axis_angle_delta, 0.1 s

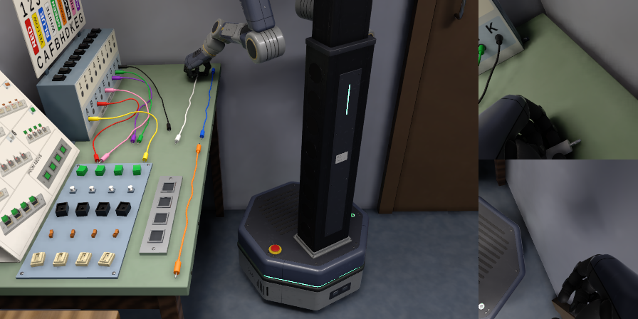R 72 -241 694, -50 0 -86, 86 0 -50, 9, tips 18 30 107, 18 65 108, 6 43 74, -10 40 66, -21 39 60. L 393 235 775, 20 -12 -97, -53 -85 0, 0, tips 18 -35 105, 19 -57 107, 7 -43 69, -10 -40 61, -21 -39 55. Base. Camera -1093 826 1531, 73 -37 -58, -47 -88 -4

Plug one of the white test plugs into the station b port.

right position: 0.0 0.0 0.0; rotation: 0.95 0.30 0.02 0.1; gripper: 0.9; thumb: 0.0 -0.1 0.0; index: 0.0 0.0 0.0; middle: 0.0 0.0 0.0; ring: 0.0 0.0 0.0; little: 0.0 0.0 0.0
left position: -0.1 0.1 0.6; rotation: -0.44 0.88 0.19 0.1; gripper: 0.0; thumb: 0.1 -0.7 -0.3; index: 0.1 0.7 -0.3; middle: 0.0 0.0 -0.3; ring: 0.0 0.0 -0.2; little: 0.0 0.0 -0.1
base: 0.0 0.0 0.0
